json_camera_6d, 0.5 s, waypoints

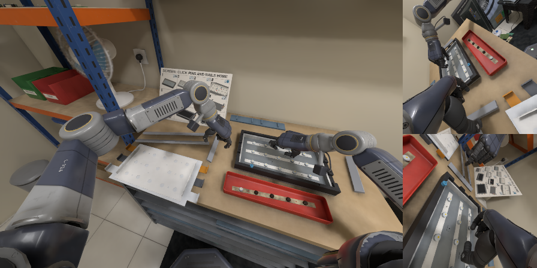R 344 76 584, 15 46 87, -79 -47 39, 16, tips 17 25 106, 17 69 108, 6 44 74, -10 41 64, -22 40 58. L 61 39 559, -12 59 80, -95 -30 8, 47, tips 15 -4 123, 15 -90 124, 6 -44 74, -10 -40 66, -21 -39 59. Base. Camera 515, 0 -73 -68
{"right": {"position": [0.344, 0.076, 0.584], "rotation": [-0.594, 0.750, -0.292, -0.790, -0.474, 0.389], "gripper": 0.016, "thumb": [0.017, 0.025, 0.106], "index": [0.017, 0.069, 0.108], "middle": [0.006, 0.044, 0.074], "ring": [-0.010, 0.041, 0.064], "little": [-0.022, 0.040, 0.058]}, "left": {"position": [0.061, 0.039, 0.559], "rotation": [-0.286, 0.749, -0.598, -0.950, -0.302, 0.076], "gripper": 0.047, "thumb": [0.015, -0.004, 0.123], "index": [0.015, -0.090, 0.124], "middle": [0.006, -0.044, 0.074], "ring": [-0.010, -0.040, 0.066], "little": [-0.021, -0.039, 0.059]}, "base": [0.000, 0.000, 0.000]}

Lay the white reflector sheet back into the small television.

{"right": {"position": [0.247, 0.068, 0.561], "rotation": [-0.523, 0.763, -0.381, -0.836, -0.370, 0.406], "gripper": 0.046, "thumb": [0.015, 0.005, 0.123], "index": [0.015, 0.089, 0.124], "middle": [0.006, 0.044, 0.073], "ring": [-0.010, 0.040, 0.065], "little": [-0.021, 0.039, 0.059]}, "left": {"position": [-0.048, 0.052, 0.558], "rotation": [-0.291, 0.748, -0.596, -0.946, -0.316, 0.065], "gripper": 0.047, "thumb": [0.015, -0.005, 0.123], "index": [0.015, -0.090, 0.124], "middle": [0.006, -0.044, 0.074], "ring": [-0.010, -0.040, 0.066], "little": [-0.021, -0.039, 0.059]}, "base": [0.000, 0.000, 0.000]}
